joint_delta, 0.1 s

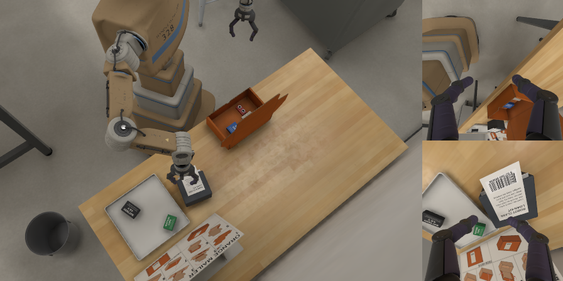R joints 108 70 -126 97 -72 -8 99, 340 -545 131, 6 -19 -98, 96 30 0, 51, tips 0 -34 146, 0 34 147. L joints 85 46 -90 121 -71 -7 -16, 348 192 158, 10 -29 -95, 100 2 10, 69, tips 0 43 146, 0 -43 146. Torso joints 565. Base. Camera 535 -866 1613, -10 33 -94, 94 34 3

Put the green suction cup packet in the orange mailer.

R482515501356519532415500t500500500i500500500 L500499500499499500500501t500500500i500500500 B500500500
